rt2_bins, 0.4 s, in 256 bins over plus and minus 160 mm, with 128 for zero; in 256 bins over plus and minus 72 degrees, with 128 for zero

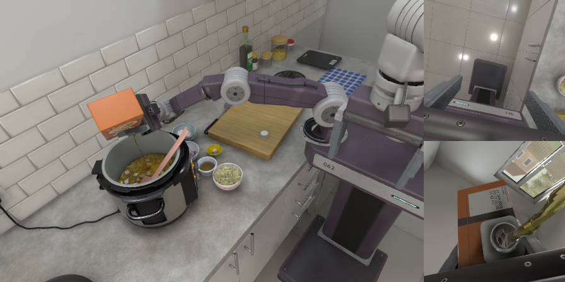R 563 -518 425, 78 36 51, 19 65 -74, 61. L 345 -9 410, 0 0 -100, 0 -100 0, 110. Camera 755 32 807, -49 -55 -68, -67 73 -10

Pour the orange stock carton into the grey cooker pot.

0 128 128 128 128 128 128 136 128 128 128 128 128 128 0
